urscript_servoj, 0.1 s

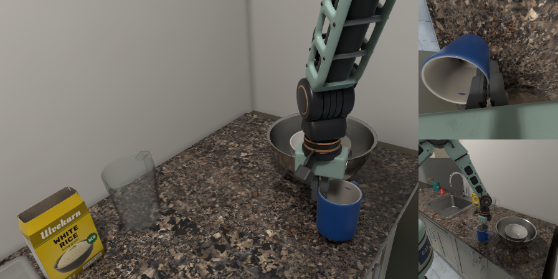R joints -18 44 -7 110 11 28 33, 521 108 74, -3 0 -100, 50 87 -2, 5. Torso joints 304. Camera 32 294 520, 88 3 -48, -3 -99 -12
servoj([-0.3087, 0.7729, -0.1193, 1.9210, 0.1850, 0.4886, 0.5756])
rq_move(240)
set_torso([0.304])

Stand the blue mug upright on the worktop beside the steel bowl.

servoj([-0.3050, 0.8187, -0.1118, 1.9155, 0.1908, 0.4485, 0.5726])
rq_move(255)
